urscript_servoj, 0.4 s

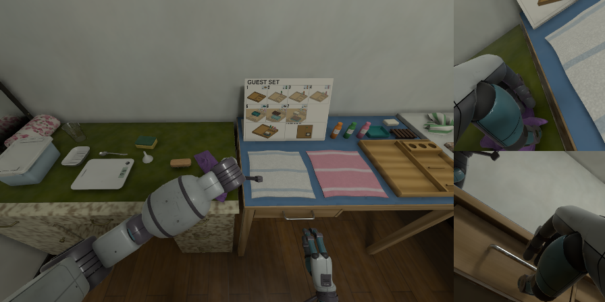R joints 6 45 -38 96 -120 -73 148, 465 -312 656, 97 1 -24, 24 0 97, 26, tips 21 35 153, 30 81 154, 5 81 154. L joints 58 23 -56 111 4 -90 62, 662 -14 750, 5 1 -100, -100 -8 -5, 31, tips 22 -32 153, 30 -84 154, 6 -84 155. Torso joints 438. Base. Head 0 46. Camera 216 0 1394, 70 0 -72, 0 -100 0
servoj([0.1002, 0.7890, -0.6710, 1.6728, -2.0874, -1.2654, 2.5876]) # right
rq_move(199) # right
set_thumb([0.021, 0.035, 0.153]) # right
set_index([0.030, 0.081, 0.154]) # right
set_middle([0.005, 0.081, 0.154]) # right
servoj([1.0165, 0.4008, -0.9805, 1.9438, 0.0645, -1.5730, 1.0887]) # left
rq_move(188) # left
set_thumb([0.022, -0.032, 0.153]) # left
set_index([0.030, -0.084, 0.154]) # left
set_middle([0.006, -0.084, 0.155]) # left
set_torso([0.438])
set_base([0.000, 0.000, 0.0000])
set_head([-0.0015, 0.7998])

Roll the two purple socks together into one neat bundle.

set_thumb([0.022, 0.035, 0.153]) # right
set_index([0.030, 0.082, 0.154]) # right
set_middle([0.006, 0.082, 0.155]) # right
rq_move(216) # left
set_thumb([0.022, -0.039, 0.153]) # left
set_index([0.030, -0.078, 0.154]) # left
set_middle([0.006, -0.075, 0.155]) # left
set_base([0.000, 0.000, 0.0001])
